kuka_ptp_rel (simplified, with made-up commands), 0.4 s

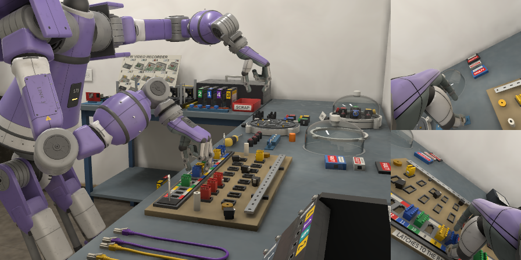R joints 43 20 -47 121 0 -95 51, 438 -40 50, 4 1 -100, 100 -1 4, 19, tips 15 22 124, 15 69 126, 7 43 66, -10 41 61. L joints 118 71 -96 114 60 -70 62, 516 319 219, 0 0 -100, -97 -25 0, 19, tips 15 -23 125, 15 -70 125, 6 -43 74, -10 -40 66. Torso joints 471. Base. Camera 797 -1075 384, -32 92 -21, 94 33 0

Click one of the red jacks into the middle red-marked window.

R: PTP_REL {A1 2.34, A2 -0.85, A3 1.68, A4 1.86, A5 1.99, A6 -4.01, A7 -1.50}
R: GRIP(19.3)
R: SET_middle({middle_x -0.2, middle_y 0.2, middle_z 4.1})
R: SET_ring({ring_x 0.0, ring_y -1.0, ring_z 4.0})
L: GRIP(19.1)
